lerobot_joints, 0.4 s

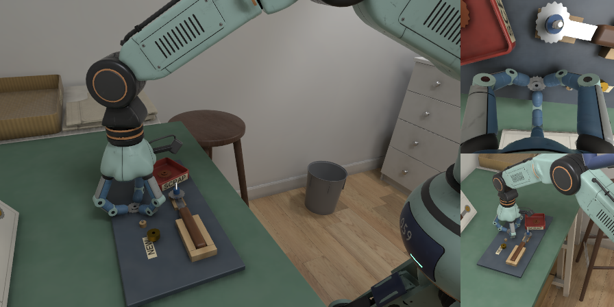R joints -3 50 66 0 55 -94, 616 30 11, 0 1 -100, -10 99 1, 25, tips 0 -22 132, 17 10 132, -18 10 132. Torso joints 269. Base. Camera 426 492 396, 3 -88 -48, -100 -5 4
{"j1.pos": -2.5, "j2.pos": 50.2, "j3.pos": 66.3, "j4.pos": 0.0, "j5.pos": 55.4, "j6.pos": -93.5, "grip.pos": 18, "thumb_x.pos": 0.0, "thumb_y.pos": -21.8, "thumb_z.pos": 131.6, "index_x.pos": 17.0, "index_y.pos": 9.8, "index_z.pos": 131.7, "middle_x.pos": -18.0, "middle_y.pos": 10.4, "middle_z.pos": 131.7, "t1.pos": 269.2, "forward.pos": 0.0, "left.pos": 0.0, "turn_left.pos": 0.0}

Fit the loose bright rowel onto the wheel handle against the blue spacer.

{"j1.pos": -2.5, "j2.pos": 49.5, "j3.pos": 66.4, "j4.pos": 0.0, "j5.pos": 56.0, "j6.pos": -93.5, "grip.pos": 7, "thumb_x.pos": 0.0, "thumb_y.pos": -19.7, "thumb_z.pos": 130.6, "index_x.pos": 13.7, "index_y.pos": 8.3, "index_z.pos": 129.8, "middle_x.pos": -13.7, "middle_y.pos": 7.9, "middle_z.pos": 129.7, "t1.pos": 269.2, "forward.pos": 0.0, "left.pos": 0.0, "turn_left.pos": 0.0}
